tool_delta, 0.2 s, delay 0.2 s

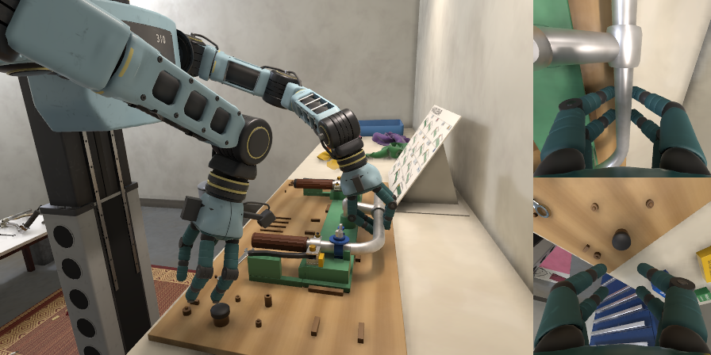R -115 271 428, -34 92 -18, 46 0 -89, 39, tips 18 -28 131, 19 28 131, -19 28 131, -19 -28 131. L 223 297 663, 36 93 -12, 88 -38 -29, 15, tips 18 16 130, 19 -15 130, -19 -14 130, -19 16 130. Base. Camera 364, -2 26 96, 100 6 0

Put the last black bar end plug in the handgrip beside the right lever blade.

R516501505500455500501t500500500i500500500m500500500r500500500 L500500501500500500485t500479490i500532480m500534479r500465477 B500500500
